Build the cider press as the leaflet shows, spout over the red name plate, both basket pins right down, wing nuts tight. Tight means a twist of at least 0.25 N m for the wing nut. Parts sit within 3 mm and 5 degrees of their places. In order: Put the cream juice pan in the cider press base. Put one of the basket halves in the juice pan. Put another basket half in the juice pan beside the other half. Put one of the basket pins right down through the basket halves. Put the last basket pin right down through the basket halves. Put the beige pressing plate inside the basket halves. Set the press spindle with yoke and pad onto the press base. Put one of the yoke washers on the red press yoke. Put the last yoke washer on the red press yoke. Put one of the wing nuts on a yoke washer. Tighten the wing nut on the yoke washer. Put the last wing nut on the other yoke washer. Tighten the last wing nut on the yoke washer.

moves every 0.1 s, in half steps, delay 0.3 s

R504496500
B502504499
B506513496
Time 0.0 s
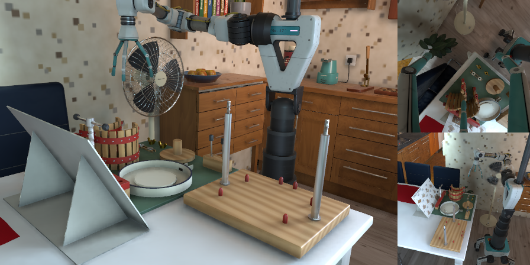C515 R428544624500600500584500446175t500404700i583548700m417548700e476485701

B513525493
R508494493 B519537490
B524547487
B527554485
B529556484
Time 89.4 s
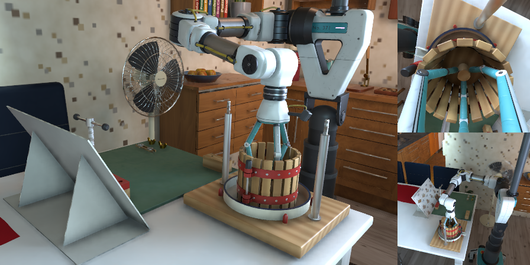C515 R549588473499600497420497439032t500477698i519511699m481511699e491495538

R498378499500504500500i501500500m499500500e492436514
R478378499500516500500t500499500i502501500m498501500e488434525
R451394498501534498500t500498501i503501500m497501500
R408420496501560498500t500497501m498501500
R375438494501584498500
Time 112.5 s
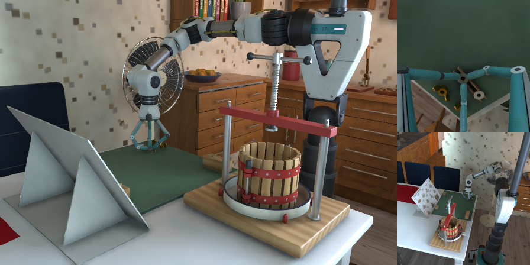C515 R454616584500600500408500538018t500485666i514507667m486508667e495496648

hold
hold
hold
hold
R511474493
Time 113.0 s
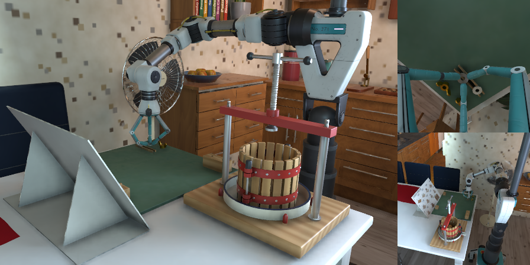C515 R454611584500600500408500538018t500485666i514507667m486508667e496495650

R521448484
R538412469
R557390456
R581380442500502500500
R601386435
R619402427499502497500
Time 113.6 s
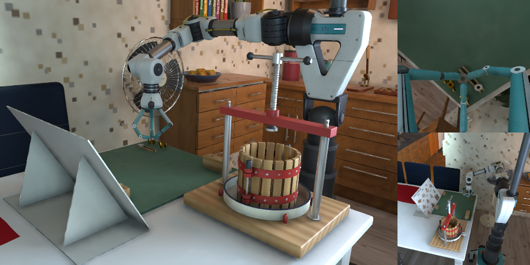C515 R458602580500600500408500538018t500485666i513507667m486508667e498494652

R631418422
R638430422502502497500
R641434421
R644438420501502498500
R644438420499502497500
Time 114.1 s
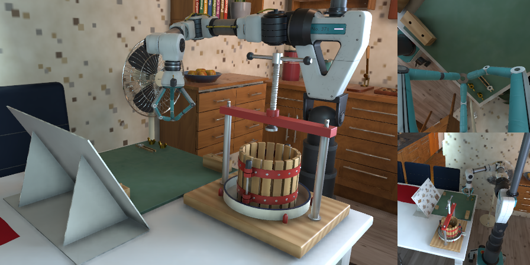C515 R481580565500600499408500540018t500485666i513507667m486508667e498492652

R644438420e441500398
R642438419499502497500e439490372
R641442417499502497500e441482347
R641446414t500504498i496498498m505498498e448478328
R641450410499502497500
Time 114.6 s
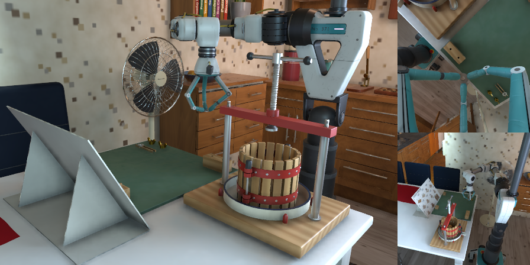C515 R511567548501600500409501541018t500485666i513507667m486508667e487494635

R640454407499502497500
R638458401
R636462398499502497500e524474291
R635468395499502497500e543468302
R634472392499502497500
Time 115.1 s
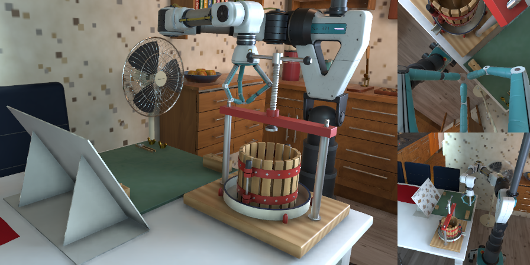C515 R540556528502600499409502542018t500485666i513508667m486508667e476489594

R633474391499502497500
R632474388499502497500
R627476386
R619476379498502499500
R596480366497504498500e595484397
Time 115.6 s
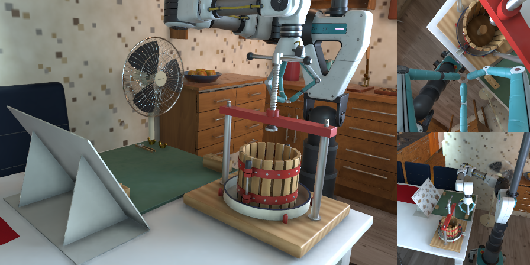C515 R569550505503600500410502544018t500485666i513508667m486508667e486482548

R567486354e581488422
R520492346
R479498346
R441500361497502498500
R422504387
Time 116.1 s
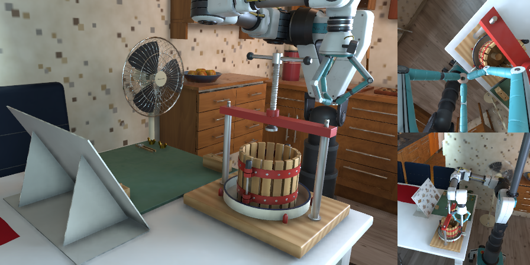C515 R590546476503600500411503545018t500485666i513508667m486508667e508478520

R429508423498502499500
R449514453
R476512477
R492506491
R499500497497500501500
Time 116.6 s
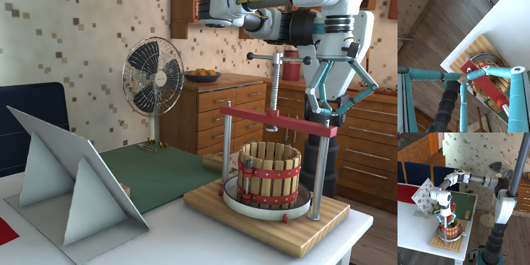C515 R578547451505600500411504546018t500485666i514508667m486508667e513480515

hold
hold
hold
hold
hold
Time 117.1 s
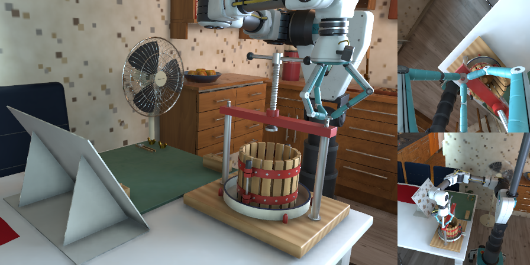C515 R575548448505600499412505546018t500485666i514508667m486508667e513482515

R503498502
R505500503
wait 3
R502504501
R502508501502500501500
R502514501
R503514502
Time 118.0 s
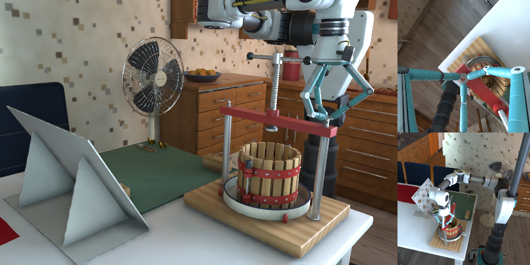C515 R576548449505600499412505546018t500485666i514508667m486508667e513482515

R503516502
R503514502t500503499i497498499m504498499
R502510501t500501500i499499500m501499500
Rt500499500i501500500m499500500
Rt500498500i501501500m499501500
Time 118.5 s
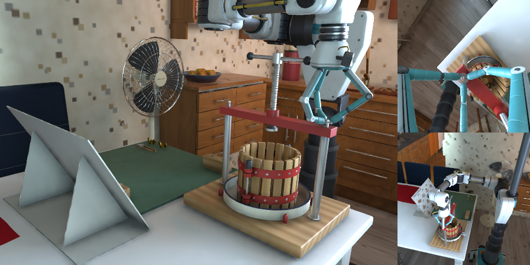C515 R575551449504600500412504546018t500485666i514508667m486508667e513483515

Rt500497500i502501500m498501500
Rt500494500i505503500m495503500
Rt500495501i505503500
Rt500496501
hold
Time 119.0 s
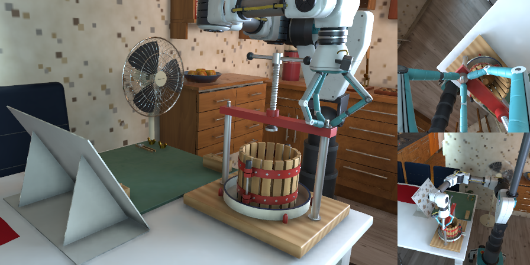C515 R575553449505600500412504546021t500483666i515508667m485509668e512484515

hold
R504496500
R504480500
R504460500
R503448499
R503448502
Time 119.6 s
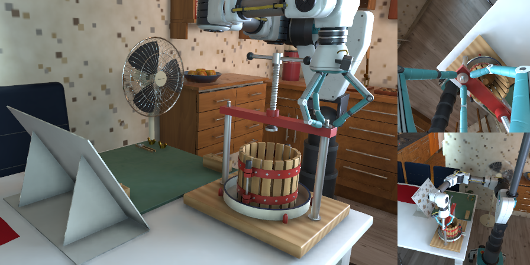C515 R575553449505600500412504546032t500478667i520511668m481511668e512484515

R502464501
hold
hold
hold
hold
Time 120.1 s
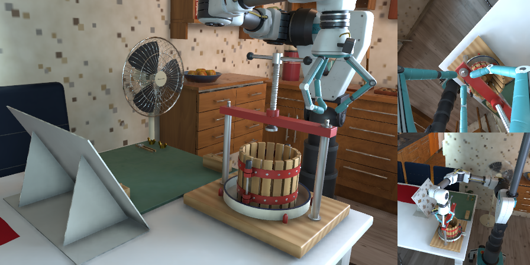C515 R575544449505600500412504546032t500478667i520511668m481511668e513479515

R520498518
R540496539
R566494570499502502500
R580496598499504502500
R569502626502512501500
R544508646502520501500
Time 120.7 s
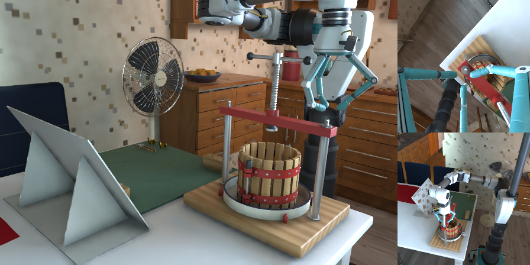C515 R578543451505600500412504546032t500478667i520511668m481511668e513479515

R499516656503530499500
R462520653503536499500t500499500i501501500m499501500
R426524642504540500500e405508598
R403526631504540500500e400510620
R386528620504538500500
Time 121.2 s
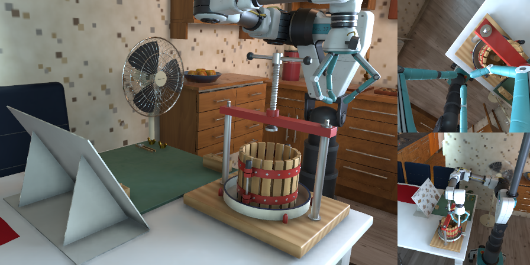C515 R589544477503600499417503555032t500478667i520511668m481511668e508477520

R378528610504538500500
R375528607503538502500
R375528604503538502500
R375530604503538502500e446526706
R376532602503538502500
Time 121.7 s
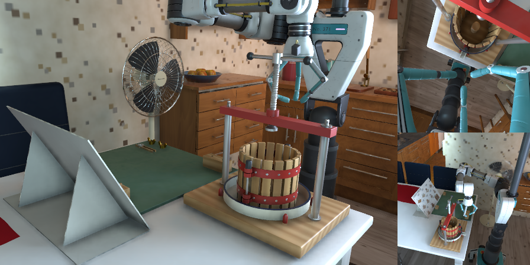C515 R568550506504600499436503577034t500477667i520512668m480512668e487480547

R375536599503538502500
R376542598503536502500
R373546594502536504500
R373550591502536504500
R374554589502538504500
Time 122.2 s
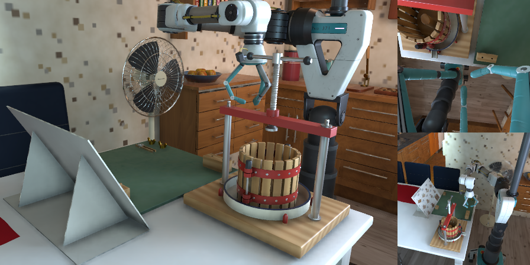C515 R541557528503600499461502592034t500477667i521512668m480512668e476487591

R373556587502538504500
R373558587501538503500
R371558586501538503500
R373560587501538503500e567502600
R371560586501536503500e555504577
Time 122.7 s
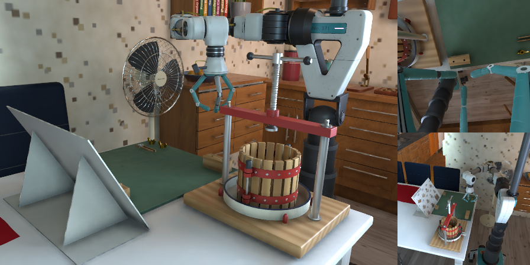C515 R513569548502600500488501599034t500477667i521512668m480512668e486493633

R373560587501536503500e548504562
R371556586501538503500t500499500m499500500e536500546
R373558587501538503500e527498534
R373558587501538503500e516498521
R373560587501536503500e504500505
